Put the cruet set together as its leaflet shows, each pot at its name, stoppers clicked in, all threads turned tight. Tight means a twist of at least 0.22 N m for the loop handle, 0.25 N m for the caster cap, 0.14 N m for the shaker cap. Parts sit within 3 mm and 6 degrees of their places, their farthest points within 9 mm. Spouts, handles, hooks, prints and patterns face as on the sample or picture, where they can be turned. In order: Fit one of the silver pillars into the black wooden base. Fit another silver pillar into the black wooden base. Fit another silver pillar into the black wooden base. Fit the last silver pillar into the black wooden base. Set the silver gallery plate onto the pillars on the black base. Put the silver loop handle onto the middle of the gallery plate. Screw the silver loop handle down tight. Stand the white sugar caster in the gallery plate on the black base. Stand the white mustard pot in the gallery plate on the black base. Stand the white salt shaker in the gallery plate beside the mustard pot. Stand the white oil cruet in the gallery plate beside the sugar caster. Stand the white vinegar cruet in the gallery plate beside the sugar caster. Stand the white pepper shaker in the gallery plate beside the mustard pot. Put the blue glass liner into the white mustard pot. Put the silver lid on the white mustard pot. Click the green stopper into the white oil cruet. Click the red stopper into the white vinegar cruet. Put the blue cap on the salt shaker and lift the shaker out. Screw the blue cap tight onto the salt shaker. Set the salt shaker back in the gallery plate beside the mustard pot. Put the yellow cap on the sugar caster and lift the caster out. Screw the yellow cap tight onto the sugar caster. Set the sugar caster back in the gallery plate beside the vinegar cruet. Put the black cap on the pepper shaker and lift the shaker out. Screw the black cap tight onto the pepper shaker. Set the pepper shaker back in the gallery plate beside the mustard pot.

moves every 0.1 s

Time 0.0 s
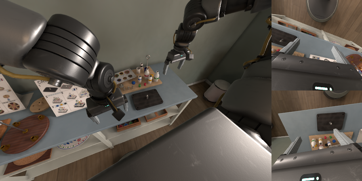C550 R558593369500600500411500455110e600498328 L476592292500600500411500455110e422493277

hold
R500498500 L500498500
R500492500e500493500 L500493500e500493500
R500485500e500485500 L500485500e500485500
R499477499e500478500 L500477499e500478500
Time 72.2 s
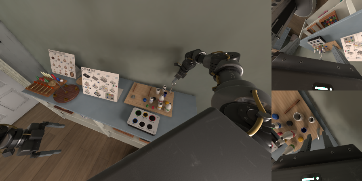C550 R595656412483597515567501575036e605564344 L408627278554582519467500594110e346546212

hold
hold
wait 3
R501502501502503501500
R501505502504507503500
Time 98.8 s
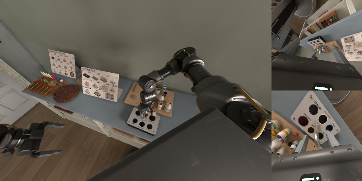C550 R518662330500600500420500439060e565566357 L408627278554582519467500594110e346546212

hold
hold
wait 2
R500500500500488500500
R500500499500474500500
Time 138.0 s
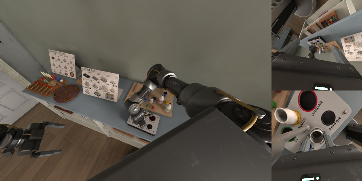C550 R514690320520598510545500411042e533585349 L408627278554582519467500594110e346546213

hold
hold
R500501500500500500515
hold
hold
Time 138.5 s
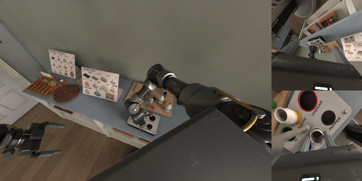C550 R514690320520597510546500411054e532585349 L408627278554582519467500594110e346546213

hold
hold
hold
R500496500
R500490500
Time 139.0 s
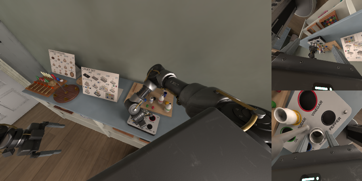C550 R514690320520597510545500411057e532585349 L408627278554582519467500594110e346546213

R500482501
R499474501
R493471504
R486473508
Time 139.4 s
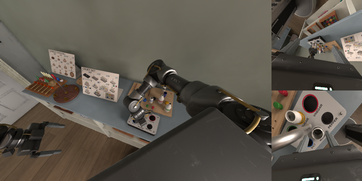C550 R513681321519598510546500411057e532579351 L408627278554582519467500594110e346546212

R481479513499502500500
R482485517499506501500
R487489522499514502497e508484506
R496491525499523503500
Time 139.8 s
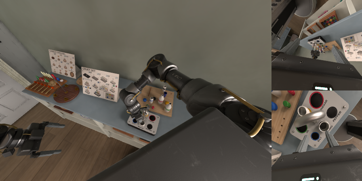C550 R507674327519598508537500407057e532572353 L408627278554582519467500594110e346546213

R502491528499530504500
R507492528499533505500
R509492527500534505500
R511493525501534505500
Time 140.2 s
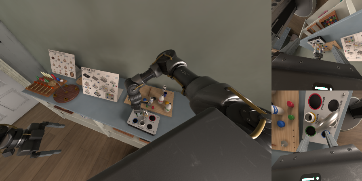C550 R508670338515599499495500400054e545569356 L408627278554582519467500594110e346546212

R511494524501532505500
R512494524501531505497e532495502
R513494525502531504500
R514495528502533504500
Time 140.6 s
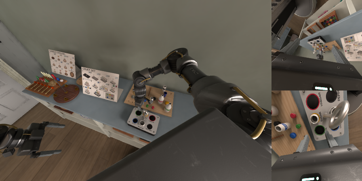C550 R513668348508600496453500412054e558567357 L408627278554582519467500594110e346546213

R518496532503534504496
R522497536503535504500
R528500539504531503500
R535505541503525502500e531499495
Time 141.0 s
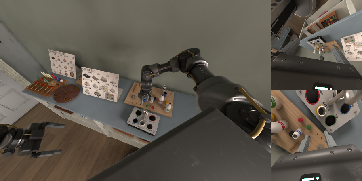C550 R520667359502600497422500438050e572567356 L408627278554582519467500594110e346546213

R537509540502516502500e526501495
R536512536501508501500e521501495
R531514528
R524515521
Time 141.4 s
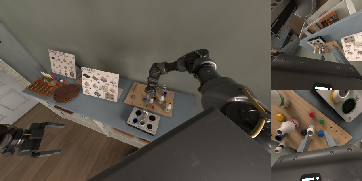C550 R535671376500600499411499455050e580567354 L408627278554582519467500594110e346546212

R515516514
R508516507
R503513503
hold
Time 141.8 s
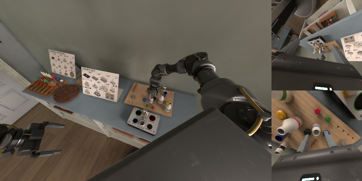C550 R539677379500600500411499454050e581571354 L408627278554582519467500594110e346546212

hold
hold
hold
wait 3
R501504500
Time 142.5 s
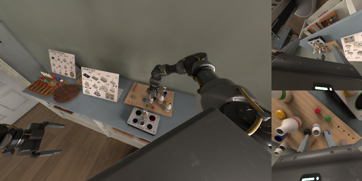C550 R539678380500600500411500454050e580571354 L408627278554582519467500594110e346546212

R502509500
R501517499
R500522500
R500522500
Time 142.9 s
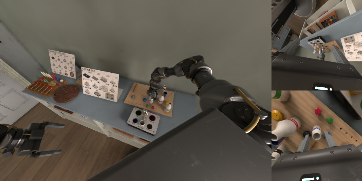C550 R540685380500600500411500454050e579575353 L408627278554582519467500594110e346546213

R500517500501500500500
R500512500
R501508500
R500504500
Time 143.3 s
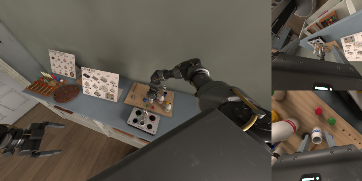C550 R540689380500600500411500454050e577579353 L408627278554582519467500594110e346546213

hold
R500500500
R500500500500500500460
R500500500500500500460
R500500500500500500460
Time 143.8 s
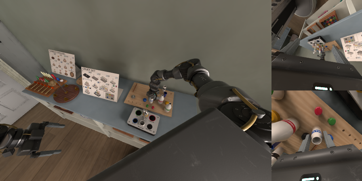C550 R540690380500600500411500454044e577579352 L408627278554582519467500594110e346546212

R500500500500500500463
hold
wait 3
R501493499
R500483499
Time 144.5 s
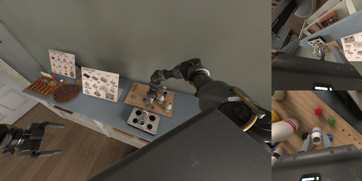C550 R540688379500600501411500454034e577578352 L408627278554582519467500594110e346546212

R498468498500499500500e509477504
R496457494500498500500e512470504
R490450486500495500500e511468504
R483452476499491500500
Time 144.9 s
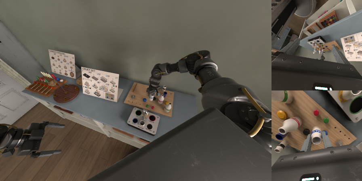C550 R537671376499600501413500450034e582568354 L408627278554582519467500594110e346546212

R475462467499487499500
R469474460500485499500
R465487454500483500500
R464497453500482500500e473502506
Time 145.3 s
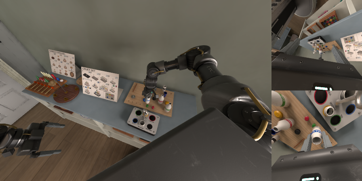C550 R525662360500600501426501433034e579563355 L408627278554582519467500594110e346546212

R463504452499481500500e464506506
R463506451499481500500e458509505
R464507452500482500500e456512503
R465508454500483500500e454513501
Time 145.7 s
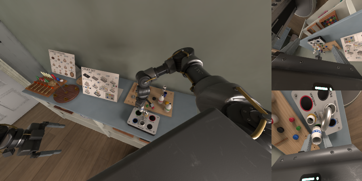C550 R510665341500600501445501417034e563566357 L408627278554582519467500594110e346546213

R469511459500485500500e458514499
R474515466499487500500e463516496
R482522475499490500500e472520494
R487527484500493501500e481522493
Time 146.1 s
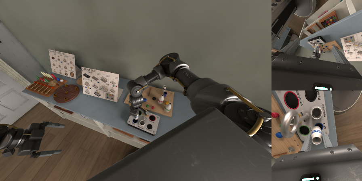C550 R501672329500600500460500409034e548573356 L408627278554582519467500594110e346546213

R494526492
R498521496
R500512499500500500500
hold
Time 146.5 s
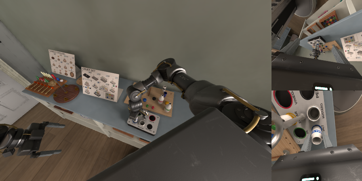C550 R500679327500600500461500408034e545579354 L408627278554582519467500594110e346546212

hold
hold
R500499500
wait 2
R499504500
R499510501
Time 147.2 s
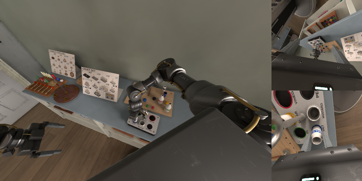C550 R499679327500600500461500408034e545580354 L408627278554582519467500594110e346546213

R499518500
R500522500
R500519500
R501514500
